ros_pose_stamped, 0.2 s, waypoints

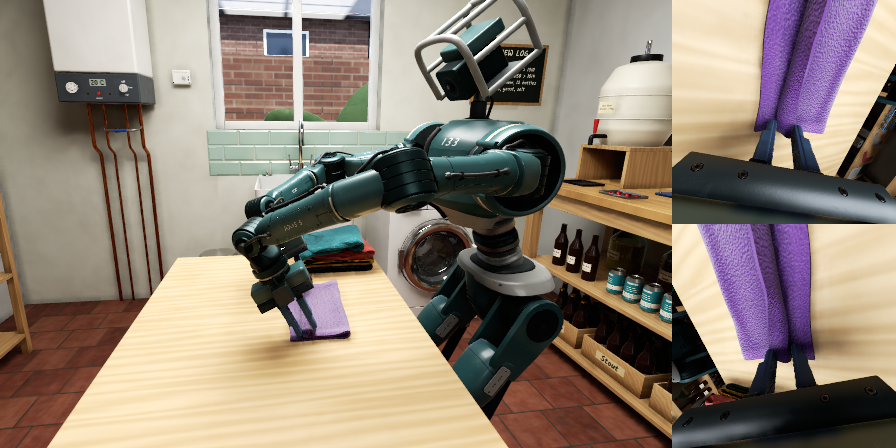R 461 -7 830, -44 0 -90, 90 -1 -44, 22. L 469 220 830, -44 1 -90, -90 0 44, 22. Base. Camera 522 937 1230, -15 -95 -26, -99 15 1
right_pose: {position: {x: 0.4608, y: -0.0072, z: 0.8300}, orientation: {x: -0.691, y: -0.686, z: 0.162, w: 0.161}}
right_gripper: {position: 0.0217}
left_pose: {position: {x: 0.4692, y: 0.2198, z: 0.8300}, orientation: {x: 0.687, y: -0.690, z: -0.163, w: 0.160}}
left_gripper: {position: 0.0216}
base: {forward: 0.0000, left: 0.0000, turn_left: 0.000}

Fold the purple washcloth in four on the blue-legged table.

right_pose: {position: {x: 0.4753, y: -0.0097, z: 0.8303}, orientation: {x: -0.699, y: -0.693, z: 0.129, w: 0.124}}
right_gripper: {position: 0.0223}
left_pose: {position: {x: 0.4831, y: 0.2176, z: 0.8308}, orientation: {x: 0.694, y: -0.698, z: -0.127, w: 0.126}}
base: {forward: -0.0004, left: -0.0001, turn_left: 0.000}
